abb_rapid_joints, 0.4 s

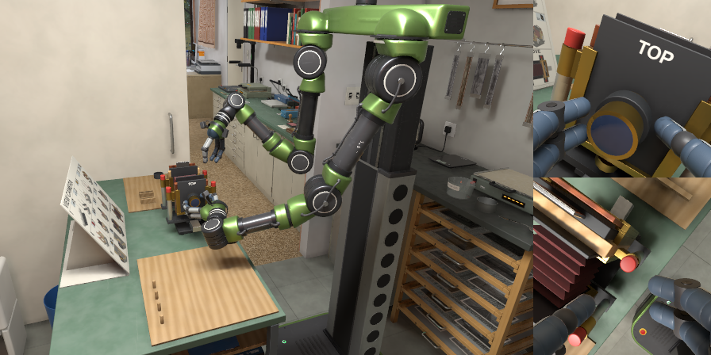R joints 33 -5 137 46 -99 125, 433 -330 1112, 26 0 -97, -74 -64 -20, 42, tips 0 -30 145, 12 29 146, -12 29 147. L joints -21 18 55 97 -90 -3, 527 -184 1009, 33 -94 -7, -90 -34 27, 51, tips 0 34 146, 12 -33 146, -12 -33 146. Torso joints 747. Base. Camera 780 1023 1605, -37 -85 -38, -92 38 4
T_ROB_R: MoveAbsJ [32.5,-4.8,137.0,45.8,-98.9,125.5], vmax, fine, tool0;
T_ROB_R: g_MoveTo 41.8;
T_ROB_R: Set_thumb [0.0,-29.9,145.1];
T_ROB_R: Set_index [11.5,28.9,146.4];
T_ROB_R: Set_middle [-11.5,29.1,146.6];
T_ROB_L: MoveAbsJ [-21.3,18.0,54.7,97.4,-90.1,-2.7], vmax, fine, tool0;
T_ROB_L: g_MoveTo 50.6;
T_ROB_L: Set_thumb [0.0,34.5,145.8];
T_ROB_L: Set_index [11.5,-33.1,146.5];
T_ROB_L: Set_middle [-11.5,-33.4,146.4];
Set_torso [746.9];
Set_base [0.0,0.0,0.0];

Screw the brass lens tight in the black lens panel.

T_ROB_R: g_MoveTo 41.5;
T_ROB_R: Set_thumb [0.0,-29.3,145.1];
T_ROB_R: Set_index [11.5,28.4,146.4];
T_ROB_R: Set_middle [-11.5,29.4,146.7];
T_ROB_L: MoveAbsJ [-21.1,18.9,54.3,116.0,-81.9,51.7], vmax, fine, tool0;
T_ROB_L: g_MoveTo 50.4;
T_ROB_L: Set_thumb [0.0,34.5,144.8];
T_ROB_L: Set_index [11.5,-33.0,146.5];
T_ROB_L: Set_middle [-11.5,-33.3,146.5];
Set_base [0.0,0.1,0.0];
